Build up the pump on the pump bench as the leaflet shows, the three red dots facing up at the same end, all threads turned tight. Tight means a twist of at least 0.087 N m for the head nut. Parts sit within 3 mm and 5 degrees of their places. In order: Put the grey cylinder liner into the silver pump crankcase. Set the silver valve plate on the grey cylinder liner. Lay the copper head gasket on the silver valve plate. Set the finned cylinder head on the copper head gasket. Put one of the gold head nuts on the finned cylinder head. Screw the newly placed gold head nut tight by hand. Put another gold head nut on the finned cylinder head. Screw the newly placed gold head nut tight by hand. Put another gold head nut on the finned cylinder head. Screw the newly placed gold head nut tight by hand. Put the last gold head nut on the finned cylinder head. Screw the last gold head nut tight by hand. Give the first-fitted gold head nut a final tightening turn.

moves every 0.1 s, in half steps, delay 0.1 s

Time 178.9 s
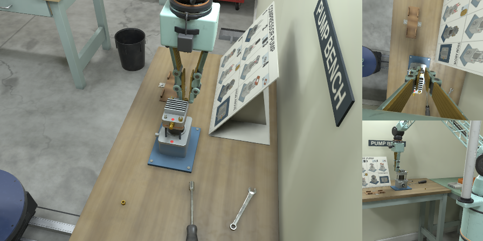C548 R505633398500600500599500487015e405486396

R494500500501434502494
R500500500501488502500
R504500501500548500500
R508500500500576500497
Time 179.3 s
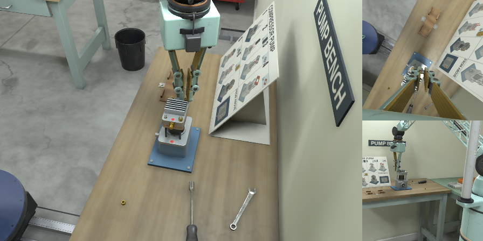C548 R504633398500600500599500512010e404485396

R508500498500580500500
R508500498499578498500
R505500496499578498500
R505500496501578498500
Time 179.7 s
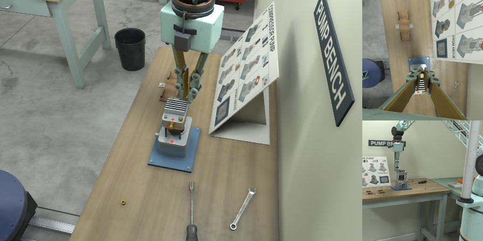C548 R506633398499600499588500453009e405487396

R505500495501566498505
R499500498499510498500
R497500503498452501500
R495500505500426500500
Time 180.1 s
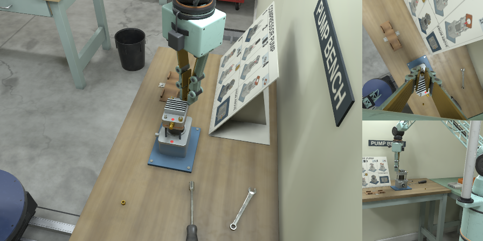C548 R506634398500600500574500433015e406487395

R495500504500420500500
R492500502500420500500
R492500502500422500500
R492500500500424500500
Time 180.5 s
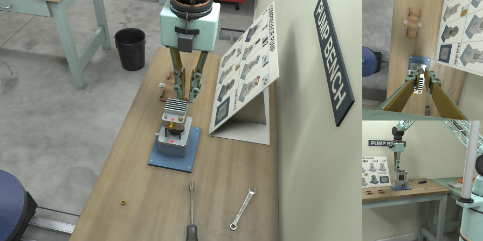C548 R505633398500600500599500487015e405486396

R494500500500434500494
R500500500500490500500
R504500501500550500500
R506500500500574500500
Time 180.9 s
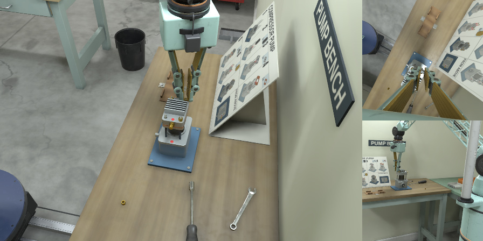C548 R504633398500600500599500512010e404485396

R508500500500578500497
R508500498500578500500
R508500498500578500500
R505500496501578498500
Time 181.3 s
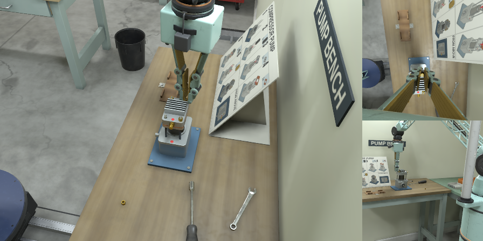C548 R506633398499600500588500453010e405487396

R505500496501566498505
R500500500499510498500
R497500503499452498500
R493498504499426498500
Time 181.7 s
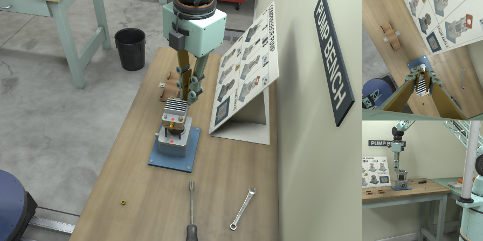C548 R506634398500600500574500433015e406487395

R494498502500420500500
R493500504498422501500
R492502502498424501500
R492500500500422500500
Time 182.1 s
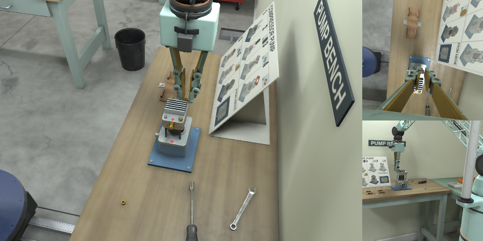C548 R505633398500600500599499487015e405486396

R493500498501428502500
R496500499501456502500
hold
hold
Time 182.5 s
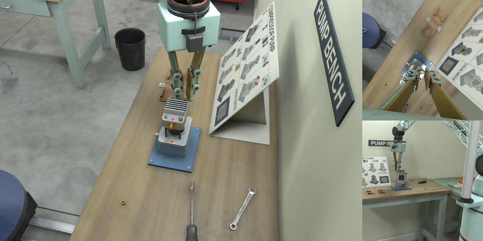C548 R503633398500600500596500529015e404485396

hold
R504500501500534500494
R506500500500566500500
R508500500500578500500
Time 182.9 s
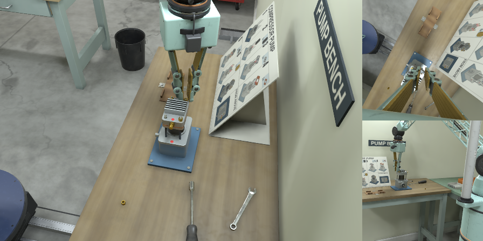C548 R504633398500600500599500512013e404485396

R508500498500578500500
R508500498499578498497
R505500496499578498500
R505500496499576498500
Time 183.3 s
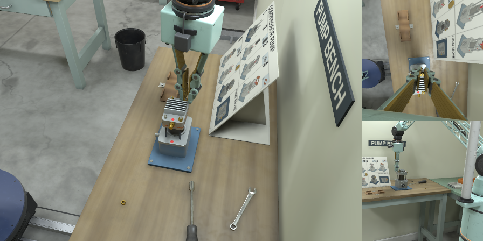C548 R506633398499600500588500453010e405487396

R505500496499566498505
R500500500499510498500
R497500503500452500500
R495500504500426500500
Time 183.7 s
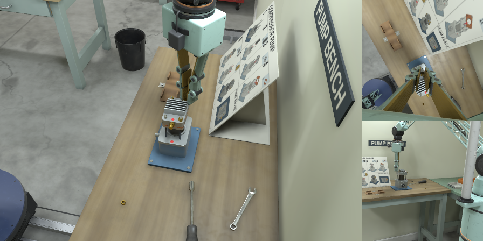C548 R506634398500600500574500433015e406487395

R495500504500420500500
R492498502500422500500
R492500502500422500500
R492500500500422500500
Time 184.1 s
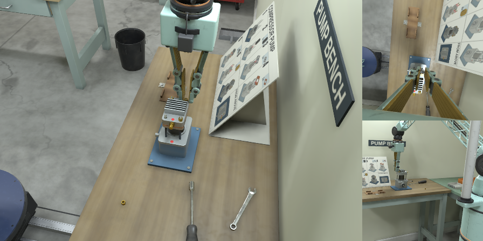C548 R505633398500600500599500487015e405486396

R494500500500434500494
R498500501500490500500
R504500501500550500500
R508502500500576500500
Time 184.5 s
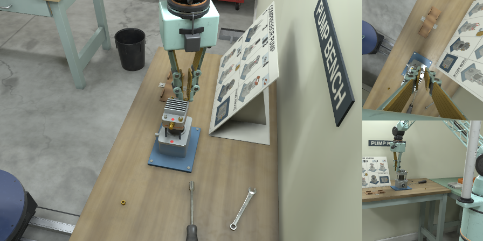C548 R504633398500600500599500511010e404485396

R508502498500578500497
R508502498499578498500
R507502496499578498500
R505500496501578498500
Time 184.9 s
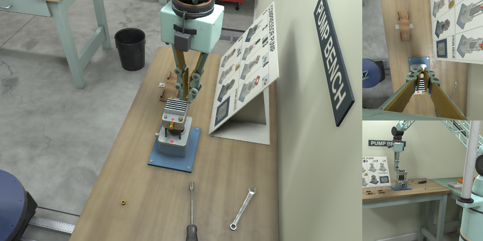C548 R506633398499600499588500453010e405487396

R505500495501566498505
R499500498499510498500
R497502503498452501500
R493500504500426500500
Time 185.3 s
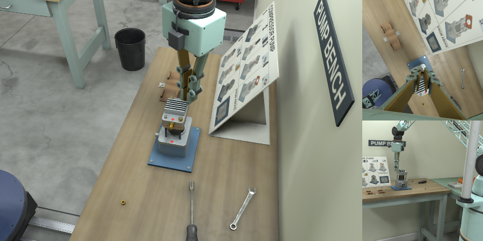C548 R506633398500600500574500433013e406487395

R495500504500422500500
R492498502500422500500
R494500502500422500500
R492500500500422500500
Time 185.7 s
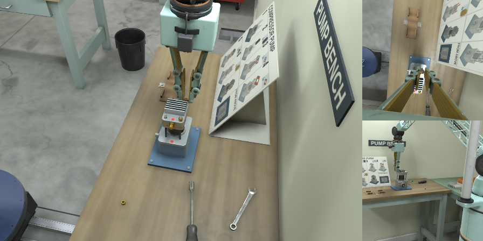C548 R505634398500600500599500487015e405486396

R494500500500434500494
R498502501500490500500
R504500501500550500500
R508500500500576500500
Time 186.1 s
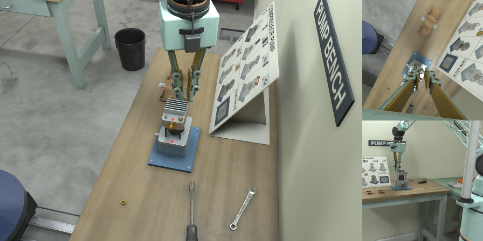C548 R504634398501600500599499511011e404485396

R508500498500578500497
R508500498500576500500
R505500496499576498500
R505500496499578498500
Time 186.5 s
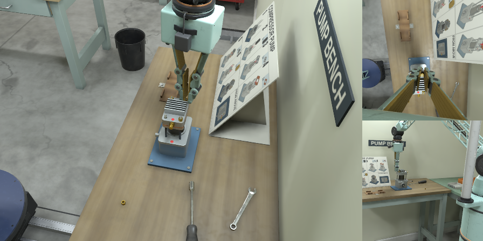C548 R506633398499600500588501453010e406487396

R505500495501566498505
R500500500499510498500
R497500503499452498500
R495500505500426500500
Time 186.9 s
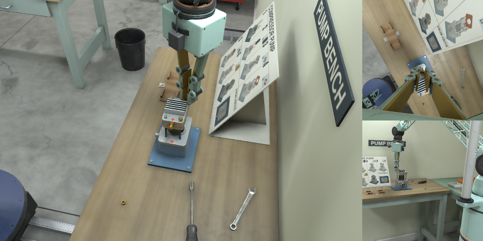C548 R506634398500600500574500433015e406487395

R494498502500420500500
R492500502500422500500
R492500502500422500500
R494500500500422500500
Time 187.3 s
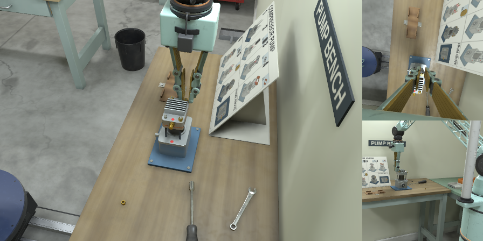C548 R505633398500600500599500487015e405486396

R494500500500434500494
R498500501500490500500
R504500501500550500500
R508500500500576500497
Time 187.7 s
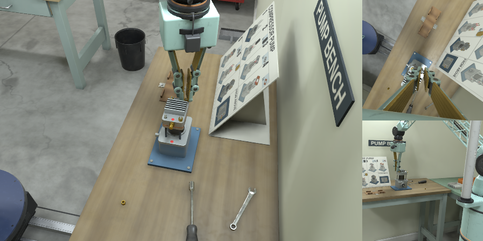C548 R504633398500600500599500512010e404485396

R508500500500580500500
R508500498500578500500
R505500496499576498500
R505500496499576498500
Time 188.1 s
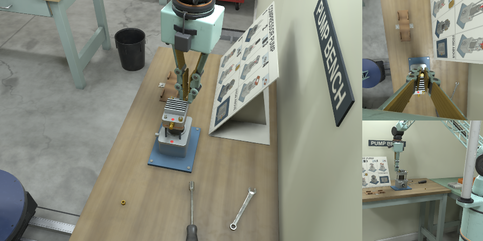C548 R506633398499600500588501453009e406487396

R505500496499572498500
R503500497499544498500
R500500500499514498500
R500500500
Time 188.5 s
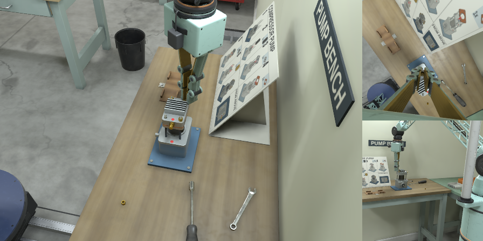C548 R507633397500600500561500421009e406488395

hold
R500500500500494500505
R497500503500466500500
R495500505500436500500
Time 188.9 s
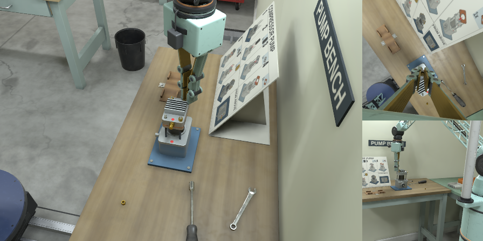C548 R506633397500600500565500424010e406487395

R495500504500424500500
R495500504500422500500
R492500502500422500500
R492500502501424502500
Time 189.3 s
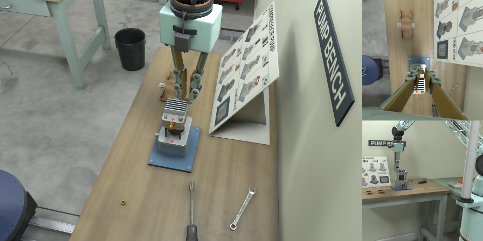C548 R505633398500600500596499473015e405486396

R492500500501424502500
R494500500500434500494
R498500501500490500500
R506500500500548500500
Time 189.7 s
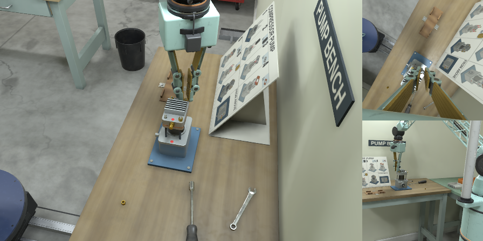C548 R504633398501600500598500522010e404485396

R508502500501574502497
R508502498500580500500
R508502498499580498500
R507502496501578498500
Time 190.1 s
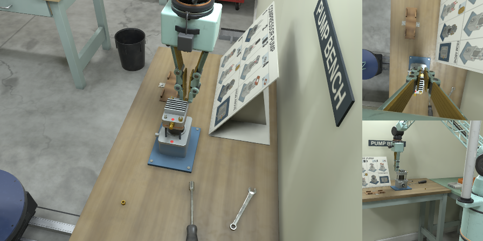C548 R505633398499600499595501467010e405487396

R505500495501578498500
R505500495499568498505
R500500500499512498500
R495500504500452500500
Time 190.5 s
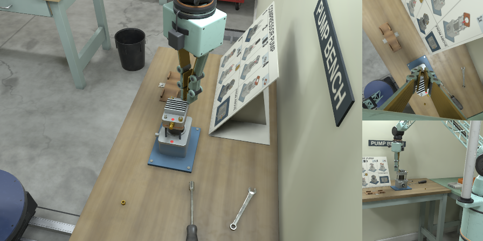C548 R507633398500600500567500426009e406487395

R493500504500424500500
R495500504500420500500
R494500502500422500500
R494500502500424500500
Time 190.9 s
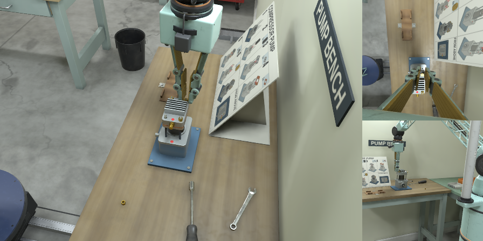C548 R505633398500600500596500473015e405487395

R492500500500424500500
R494500500500434500494
R500500500500490500500
R504500501500548500500
